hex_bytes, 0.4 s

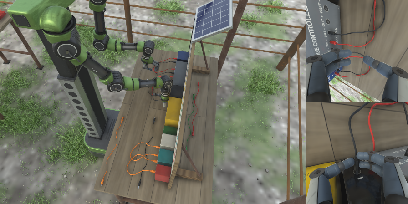R 98 1346 922, 7 93 37, 11 -37 92, 6, tips 0 -14 127, 12 8 130, -12 10 131. L 13 1277 1162, 44 90 -7, -88 44 18, 25, tips 0 22 130, 12 -20 131, -12 -20 131. Base. Camera 2248, 0 83 56, 100 0 0

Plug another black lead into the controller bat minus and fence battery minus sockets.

7527FB7FA800800800FFF8008367DF8007E47F58007DA7F57FF80B7F4800800800CD68008008008008008008008008007FA800800
